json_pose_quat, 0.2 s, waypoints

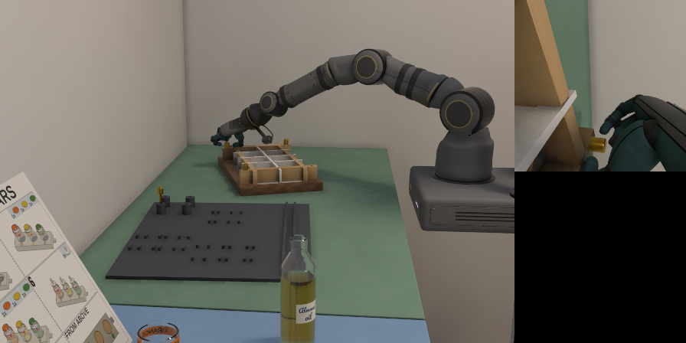R 684 -323 903, 25 -60 -76, 96 25 12, 19, tips 13 16 90, 14 59 92, 5 36 61. Base. Camera 368 1724 1370, 11 -96 -25, -99 -11 -1
{"arm": {"position": [0.684, -0.323, 0.903], "rotation": [0.306, 0.589, 0.730, -0.165], "gripper": 0.019, "thumb": [0.013, 0.016, 0.090], "index": [0.014, 0.059, 0.092], "middle": [0.005, 0.036, 0.061]}, "base": [0.000, 0.000, 0.000]}

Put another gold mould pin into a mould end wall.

{"arm": {"position": [0.683, -0.323, 0.913], "rotation": [0.306, 0.589, 0.729, -0.165], "gripper": 0.021, "thumb": [0.014, 0.015, 0.091], "middle": [0.005, 0.036, 0.062]}}
